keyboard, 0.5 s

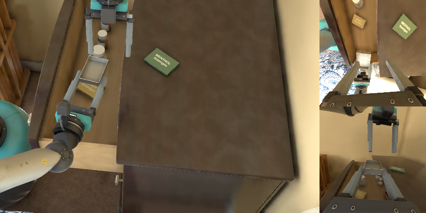R -101 836 630, 24 0 97, 97 1 -24, 52. L -57 775 675, 0 97 -26, 100 -1 -2, 80. Camera 1112, 7 83 55, 100 -9 0

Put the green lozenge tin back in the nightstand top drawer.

R> x9 L> a30 s16 e11
